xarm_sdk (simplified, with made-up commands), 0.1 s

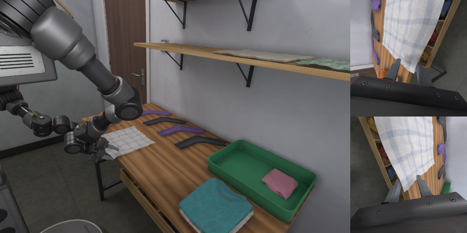R 335 -77 16, 78 -8 -62, 61 -6 79, 42. L 355 126 15, 78 -8 -62, -61 6 -79, 42. Base. Camera -41 -805 585, 68 60 -41, 68 -73 5
right.set_servo_cartesian([334.6, -76.7, 15.7, 128.1, 0.2, 84.3])
right.set_gripper_position(325)
left.set_servo_cartesian([355.3, 125.6, 15.3, -128.0, 0.0, -95.6])
left.set_gripper_position(326)
base.move(0.0, 0.0, 0.0)

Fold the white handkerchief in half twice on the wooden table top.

right.set_servo_cartesian([334.4, -76.4, 17.4, 128.0, 0.3, 84.3])
left.set_servo_cartesian([354.6, 125.0, 17.2, -128.0, 0.0, -95.6])
